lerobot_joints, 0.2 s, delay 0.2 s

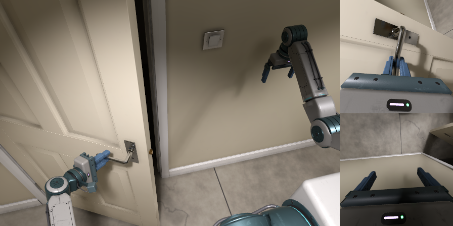R joints 48 0 68 0 -115 0, 724 -239 1084, 0 0 -100, 0 100 0, 110. L joints -2 52 76 129 -59 11, 552 502 1016, 62 -72 -31, -37 8 -92, 16. Torso joints 917. Camera 10 386 1903, 60 -14 -78, -23 -97 -1
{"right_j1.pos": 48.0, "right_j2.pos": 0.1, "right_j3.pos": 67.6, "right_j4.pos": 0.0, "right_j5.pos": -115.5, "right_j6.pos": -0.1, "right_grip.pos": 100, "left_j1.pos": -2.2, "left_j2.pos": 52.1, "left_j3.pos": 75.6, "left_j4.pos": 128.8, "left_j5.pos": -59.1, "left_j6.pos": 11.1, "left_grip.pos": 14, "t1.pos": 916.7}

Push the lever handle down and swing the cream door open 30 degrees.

{"right_j1.pos": 48.0, "right_j2.pos": 0.1, "right_j3.pos": 67.6, "right_j4.pos": 0.0, "right_j5.pos": -115.5, "right_j6.pos": -0.1, "right_grip.pos": 100, "left_j1.pos": -3.0, "left_j2.pos": 53.1, "left_j3.pos": 75.4, "left_j4.pos": 129.6, "left_j5.pos": -60.8, "left_j6.pos": 9.3, "left_grip.pos": 0, "t1.pos": 916.5}
